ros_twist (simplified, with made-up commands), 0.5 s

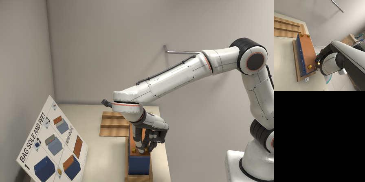R 525 93 140, 1 0 -100, -55 -83 0, 8, tips 22 52 177, 34 80 178, 8 83 178, -14 59 80, -31 60 73. Base. Camera 431 1058 862, 12 -89 -45, -99 -16 4

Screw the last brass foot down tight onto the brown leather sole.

twist: {linear: {x: -0.005, y: 0.002, z: 0.004}, angular: {x: -0.01, y: 0.00, z: 2.14}}
gripper: {position: 0.013}
thumb: {thumb_x: -0.001, thumb_y: -0.005, thumb_z: 0.001}
index: {index_x: -0.001, index_y: 0.001, index_z: 0.001}
middle: {middle_x: 0.002, middle_y: 0.002, middle_z: 0.000}
ring: {ring_x: 0.000, ring_y: -0.004, ring_z: 0.020}
little: {little_x: 0.001, little_y: -0.007, little_z: 0.020}
cmd_vel: {linear: {x: 0.000, y: 0.000}, angular: {z: 0.000}}
